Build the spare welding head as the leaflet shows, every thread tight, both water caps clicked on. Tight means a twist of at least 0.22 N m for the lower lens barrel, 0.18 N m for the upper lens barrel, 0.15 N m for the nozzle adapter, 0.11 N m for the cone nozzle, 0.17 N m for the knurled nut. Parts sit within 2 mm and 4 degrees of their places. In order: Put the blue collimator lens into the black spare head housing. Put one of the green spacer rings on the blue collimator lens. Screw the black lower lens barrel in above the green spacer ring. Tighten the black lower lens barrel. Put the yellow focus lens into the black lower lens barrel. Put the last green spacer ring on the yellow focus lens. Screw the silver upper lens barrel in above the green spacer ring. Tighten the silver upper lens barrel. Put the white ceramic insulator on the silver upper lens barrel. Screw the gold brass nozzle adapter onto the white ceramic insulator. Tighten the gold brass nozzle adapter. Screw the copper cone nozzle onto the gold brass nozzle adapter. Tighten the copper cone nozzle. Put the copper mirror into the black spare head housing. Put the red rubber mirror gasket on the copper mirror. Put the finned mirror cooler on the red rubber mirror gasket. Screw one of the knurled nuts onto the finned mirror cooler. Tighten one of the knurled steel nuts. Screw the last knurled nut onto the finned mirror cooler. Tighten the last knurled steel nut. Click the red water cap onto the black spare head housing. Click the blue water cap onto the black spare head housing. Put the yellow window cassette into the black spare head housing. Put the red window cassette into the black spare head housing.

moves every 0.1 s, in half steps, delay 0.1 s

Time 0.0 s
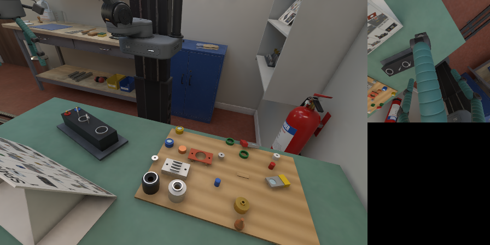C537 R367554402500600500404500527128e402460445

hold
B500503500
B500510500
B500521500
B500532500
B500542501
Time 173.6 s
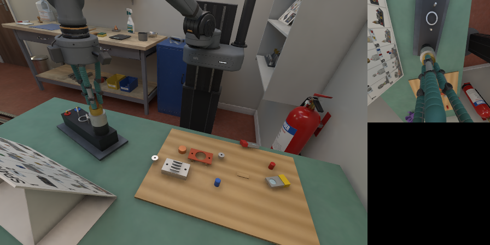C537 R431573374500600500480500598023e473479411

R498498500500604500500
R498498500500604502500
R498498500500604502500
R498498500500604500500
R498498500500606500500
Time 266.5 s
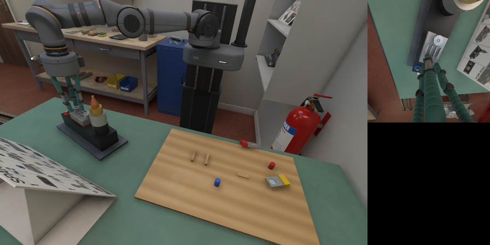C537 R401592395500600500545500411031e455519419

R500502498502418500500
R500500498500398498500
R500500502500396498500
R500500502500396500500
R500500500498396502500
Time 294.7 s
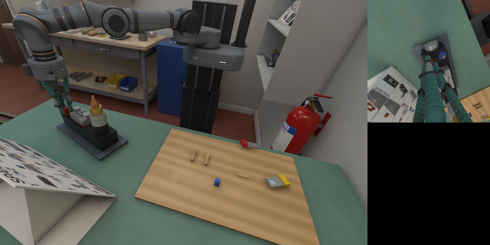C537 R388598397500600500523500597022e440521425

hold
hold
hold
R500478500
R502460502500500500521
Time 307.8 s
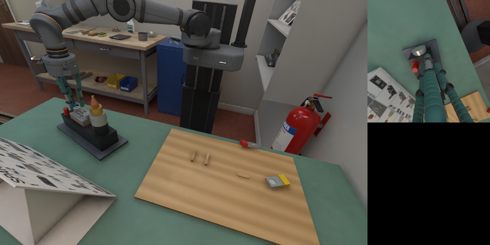C537 R394598407500600500516500599029e446508427

hold
R502502498
hold
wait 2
R500478500
R503456503500500500540
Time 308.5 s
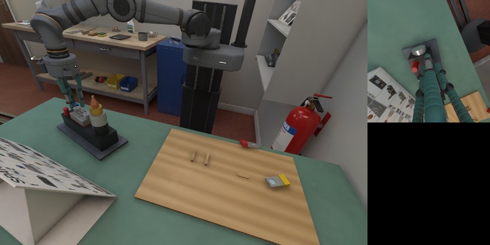C537 R394598406500600500516500599029e447508427

R522438511500500500540
R545432518500502500540
R572436509500502500540
R593450495502502498540
R606464484502502498536
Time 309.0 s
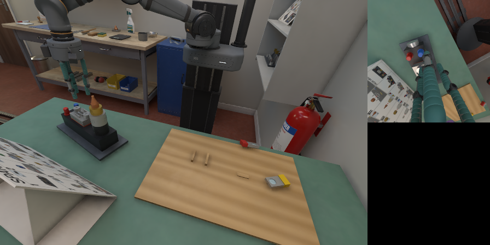C537 R403583409499600499517501599048e457493428

R607476478502502498500
R610482474502504498500e590466482
R610488472e587470484
R609492470
R605496467503502497500
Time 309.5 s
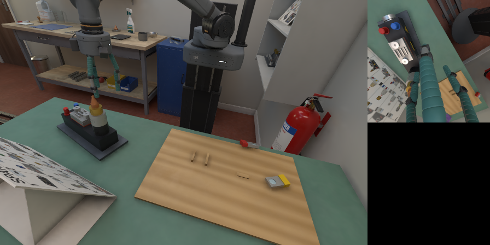C537 R431576403499600499519501598084e482480425

R606498465501504496500
R606502463
R608502464500502498500
R606504463
R604506463502502500500
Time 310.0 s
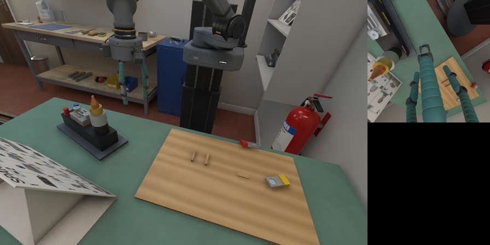C537 R460576394500600499521501598084e503473422

R604506461502504500500
R606508461
R604508461500502498500e564502489
R602510460
R601512460500502498500
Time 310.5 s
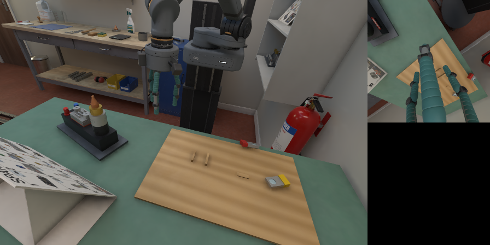C537 R489578384499600500524500597084e522470419

R603514459
R603516459498502500500
R603516459498502500500
R604514461500504498500
R601516460
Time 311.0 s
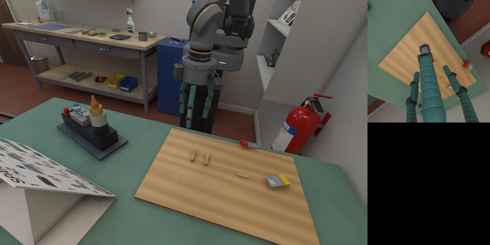C537 R517582373500600500526500597084e538472415

R601518458498502500500
R601520456498502500500e559526482
R601520458
R601522460498502500500
R601524458
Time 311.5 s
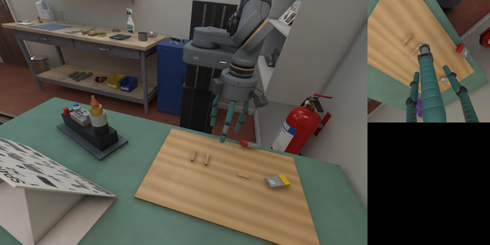C537 R544587362500600501528499596084e553478408

R599524458498502498500
R599526458498502498500
R597528457498502500500
R597530455498502500500
R597534457498502498500
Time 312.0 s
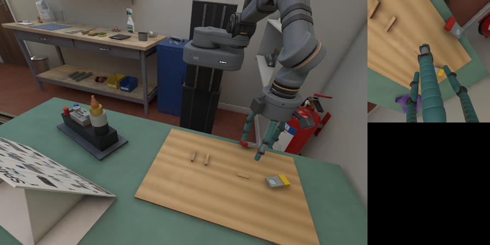C537 R571594351499600501531500595084e568488401

R593538458498502498500
R588544460498502498500
R579548464498502500500
R555546473
R528538483497502497500
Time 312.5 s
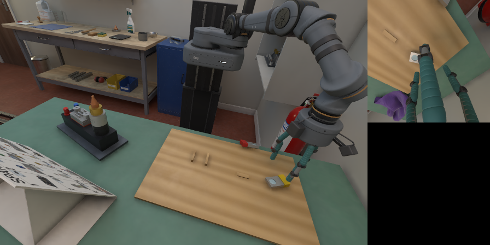C537 R596605341499600501533499594084e581507392

R510522490
R501506496498500498500
hold
hold
R500500498
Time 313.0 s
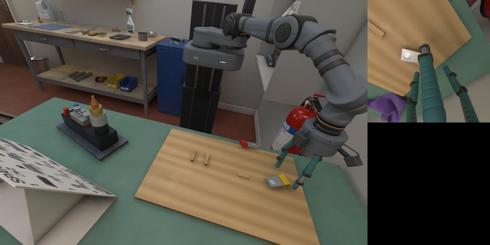C537 R600610339500600500533500594084e582513390

hold
R500508500500500500478
R500522500500498500500
R500530500
R500528500
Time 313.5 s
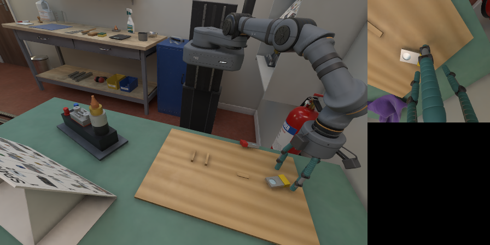C537 R600613339500600500532500595076e582514390

R500518500
R500508500
R500502498
hold
R500500500498500500478
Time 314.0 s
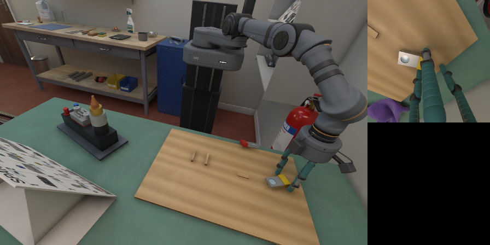C537 R600616339500600500533500595062e582518389

hold
hold
R500500500
hold
hold
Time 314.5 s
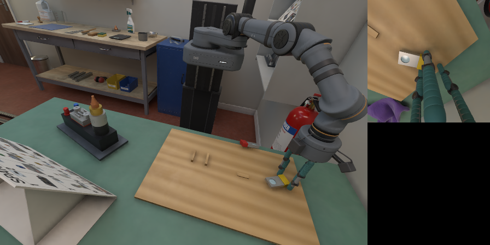C537 R600616339500600499533501595048e583517390

hold
hold
R500500500500500500504
hold
hold
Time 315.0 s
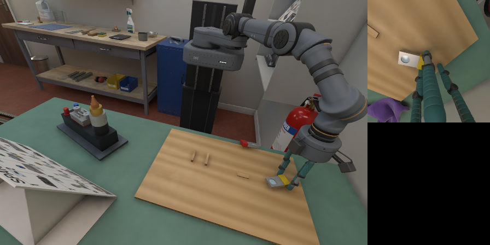C537 R600616339500600499533501595047e583517390

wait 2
R500482502
R493462503502498500500e498476510
R475450513502496500500e490452516
R451452526502492500500
R429458536500490500500
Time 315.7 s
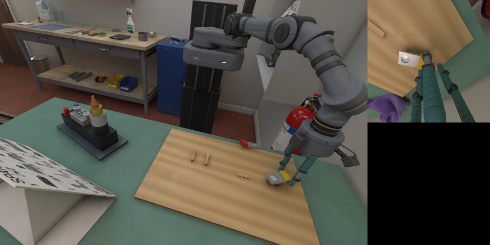C537 R598610340500600500531500595047e582511392

R413464545502488502500
R406472549502486502500
R406476549502484502500
R406482549502486500500
R402484549503486503500
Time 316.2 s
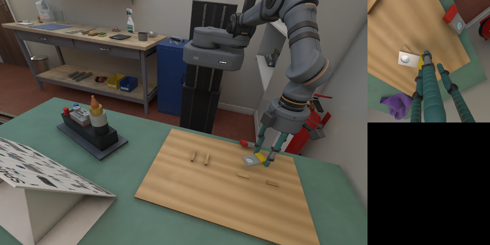C537 R576601351501600499519501598047e571492400

R402486549503486503500
R404488549502486502500e449474528
R404490549502486500500
R404490549502486500500
R400492548502486502500
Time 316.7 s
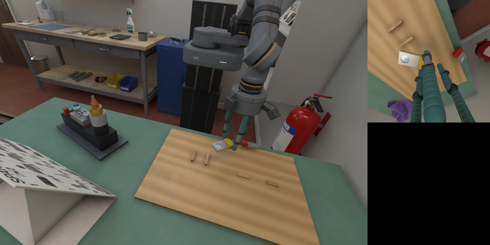C537 R550597365501600499506501600047e556483407

R402494547502486502500
R404494549502486502500
R404494549502486500500
R402496547502488500500
R400498546502488500500
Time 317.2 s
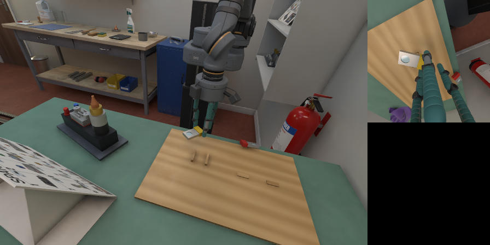C537 R523595377500600500493501600047e539477413

R402500547500486500500
R404500547500486502500e442500522
R402500549502486502500e442506524
R400500548502486502500
R403502545500486500500
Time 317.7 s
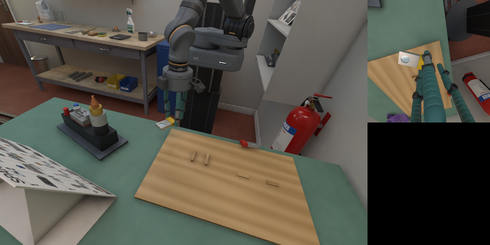C537 R496595390500600500480500598047e522476418

R403506545500486500500
R401506544500486502500
R401506544500486502500
R401506544502486502500
R401510542502486502500
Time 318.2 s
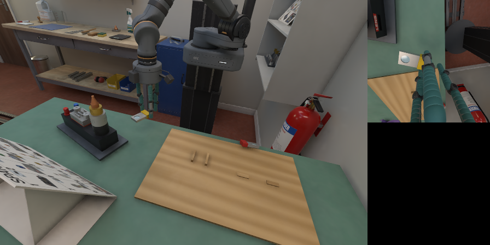C537 R469596402500600500467501594047e503479423

R401512540500488502500
R401516540500486502500
R401518540500486502500
R402522536500486502500
R408530527500488502500
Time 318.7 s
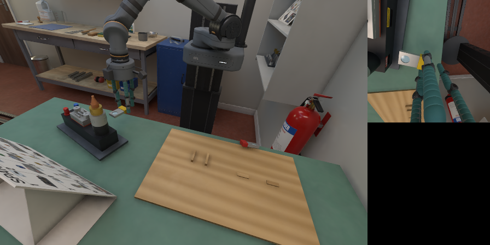C537 R443600413500600501454500589047e483486427

R421536518498490502500
R443534506498492502500e462550506
R470528498e484540501
R489516496e492518498
hold
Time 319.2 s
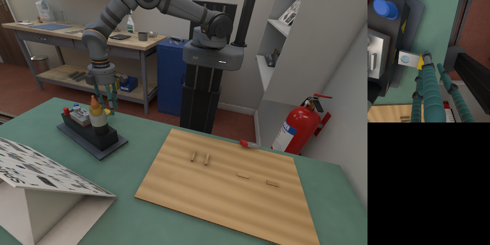C537 R425608417501600500447501585047e468498429

hold
hold
hold
hold
R499500496500498500500
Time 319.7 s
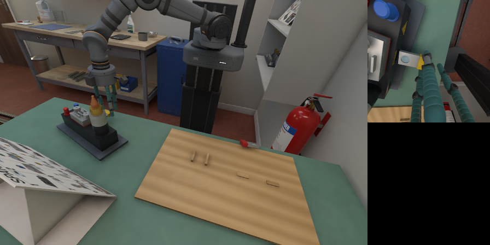C537 R424609417500600500447500585047e468498429

R495500493
R495500493500498500500
R495500495
R494498499
R494498501
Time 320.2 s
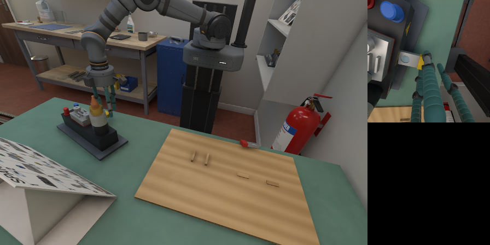C537 R423609415500600500446500584047e467499428

R496500501500502500500
R500500498500506502500
R503500497500508502500
R503498495500508500500
R503498495500508498500
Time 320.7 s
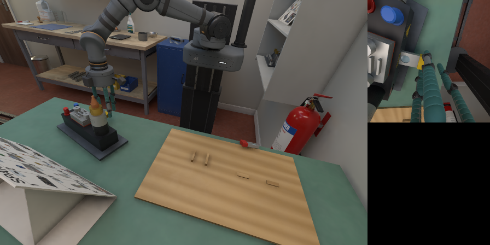C537 R423609415499600500449500586047e468499428

R503500495500508500500
R505500495500510502500
R505500497500508500500
R502500498500504500500
hold
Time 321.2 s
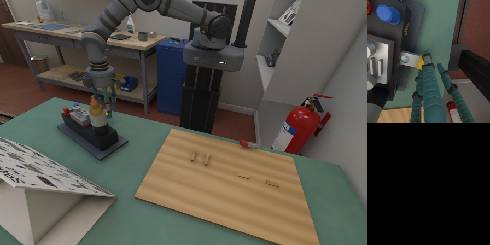C537 R424609414500600500456500590047e468499427

hold
hold
R494500491
R488500481
R485500476
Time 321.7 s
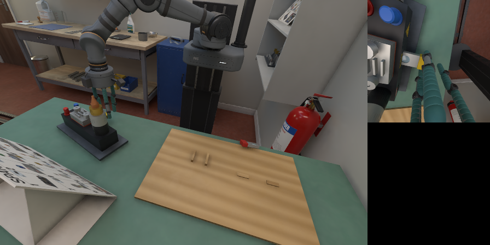C537 R423609412500600500456499590047e468499427

R485500476498500500500
R485500476
R485500476
R486500481
R490500488
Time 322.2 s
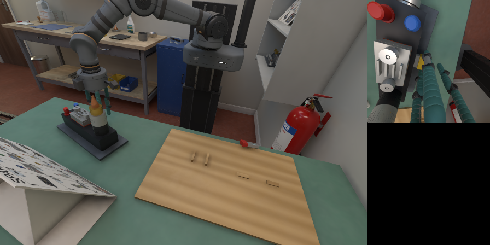C537 R419609406500600500457500590047e465502423

R494500491
R495500493
R497500495
hold
hold
R498500498
